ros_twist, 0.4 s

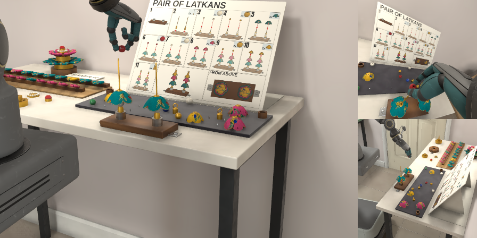R 477 -27 184, 20 24 -95, 73 -68 -2, 6, tips 13 24 105, 13 50 105, 6 36 58. Camera -422 -512 344, 89 35 -31, 36 -93 0

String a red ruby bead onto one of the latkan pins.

twist: {linear: {x: -0.014, y: -0.002, z: -0.004}, angular: {x: 0.00, y: 0.00, z: 0.00}}
gripper: {position: 0.000}
thumb: {thumb_x: 0.000, thumb_y: 0.000, thumb_z: 0.000}
index: {index_x: 0.000, index_y: 0.000, index_z: 0.000}
middle: {middle_x: 0.000, middle_y: 0.000, middle_z: 0.000}
